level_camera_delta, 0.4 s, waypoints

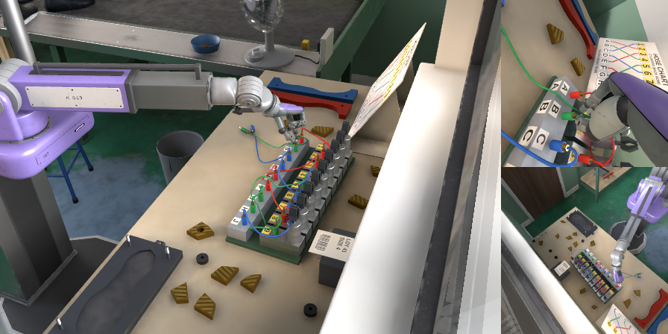R 89 869 1257, 35 91 -24, 57 0 82, 0, tips 14 41 121, 16 64 122, 6 35 77, -7 29 70, -18 31 62. Base. Camera 962, -3 61 79, 100 4 0

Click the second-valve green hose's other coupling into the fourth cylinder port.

R500440530510503512509t500488501i499504500m500501507r499500504l500500505 B500501500
